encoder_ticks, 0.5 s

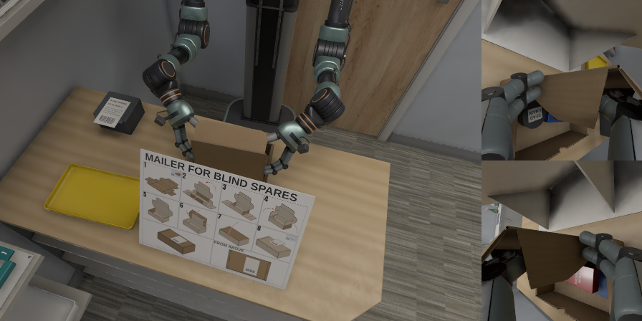R joints 21 -2 90 39 -69 104, 660 -85 139, 59 61 -54, 3 -68 -74, 42, tips 0 -28 145, 12 29 146, -12 34 146. L joints 22 0 88 41 -69 103, 662 95 137, 57 -62 -54, -4 -68 73, 43, tips 0 28 145, 12 -30 146, -12 -34 147. Torso joints 741. Base. Camera 1144 133 905, -52 -10 -84, -22 98 1
2290,2028,3066,2490,1265,3237,42,0,-28,145,12,29,146,-12,34,146,2298,2050,3053,2518,1259,3223,43,0,28,145,12,-30,146,-12,-34,147,741,0,0,2048

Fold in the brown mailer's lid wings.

2186,2126,3183,2611,1244,3082,54,0,-36,146,12,35,147,-12,35,147,2191,2149,3173,2636,1242,3070,55,0,36,145,12,-35,146,-12,-35,146,741,0,0,2048
